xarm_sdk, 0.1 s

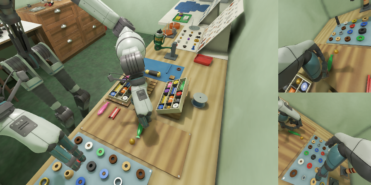R 583 -332 171, 0 0 -100, 100 0 0, 119, tips 21 -14 152, 30 130 154, 6 130 155. L 720 -71 47, 3 -3 -100, -77 64 -5, 8, tips 24 -36 134, 26 -75 136, 9 -54 82. Base. Camera 876 -366 582, -33 60 -73, 89 45 -3
right.set_servo_cartesian([583.4, -332.4, 171.1, -180.0, -0.2, 89.9])
right.set_gripper_position(850)
right.move_thumb(21.3, -13.6, 151.9)
right.move_index(29.9, 129.6, 153.6)
right.move_middle(5.8, 130.3, 154.5)
left.set_servo_cartesian([720.3, -70.6, 47.4, -177.4, -0.3, -129.5])
left.set_gripper_position(57)
left.move_thumb(24.4, -35.9, 134.0)
left.move_index(26.5, -74.6, 136.0)
left.move_middle(9.0, -53.8, 81.9)
base.move(0.0, 0.0, 0.0)

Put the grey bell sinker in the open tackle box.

right.set_servo_cartesian([583.4, -332.6, 171.2, -180.0, -0.1, 89.9])
right.move_thumb(21.2, -13.5, 151.9)
right.move_index(30.0, 129.5, 153.6)
right.move_middle(5.7, 130.2, 154.5)
left.set_servo_cartesian([678.3, -30.7, 46.5, -177.6, 0.2, -118.0])
left.set_gripper_position(0)
left.move_thumb(25.2, -42.8, 131.5)
left.move_index(27.7, -68.0, 133.1)
left.move_middle(9.0, -53.6, 80.5)
base.move(0.1, 0.0, 0.0)
